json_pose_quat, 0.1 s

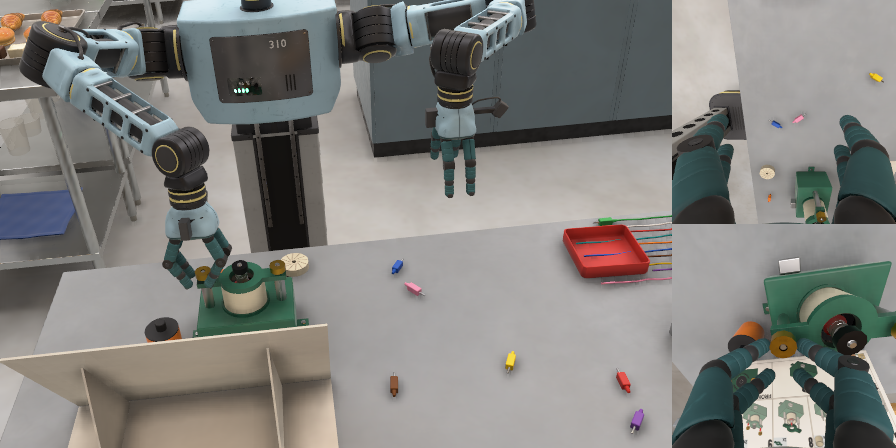R 538 -125 153, 17 -2 -98, 11 99 0, 26, tips 19 -21 131, 19 21 131, -19 18 130, -19 -18 130. L 409 331 236, 0 0 -100, 100 0 0, 112, tips 19 66 131, 19 -66 131, -19 -66 131, -19 66 131. Base. Camera 1477 76 885, -82 3 -57, 8 99 -6
{"right": {"position": [0.538, -0.125, 0.153], "rotation": [0.088, 0.053, 0.995, -0.003], "gripper": 0.026, "thumb": [0.019, -0.021, 0.131], "index": [0.019, 0.021, 0.131], "middle": [-0.019, 0.018, 0.130], "ring": [-0.019, -0.018, 0.130]}, "left": {"position": [0.409, 0.331, 0.236], "rotation": [0.000, 0.707, 0.707, -0.001], "gripper": 0.112, "thumb": [0.019, 0.066, 0.131], "index": [0.019, -0.066, 0.131], "middle": [-0.019, -0.066, 0.131], "ring": [-0.019, 0.066, 0.131]}, "base": [0.000, 0.000, 0.000]}

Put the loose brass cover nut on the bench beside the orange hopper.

{"right": {"position": [0.538, -0.124, 0.153], "rotation": [0.088, 0.022, 0.996, -0.001], "gripper": 0.027, "thumb": [0.019, -0.022, 0.131], "index": [0.019, 0.022, 0.131], "middle": [-0.019, 0.016, 0.131], "ring": [-0.019, -0.015, 0.131]}, "left": {"rotation": [0.001, 0.707, 0.707, -0.001]}}
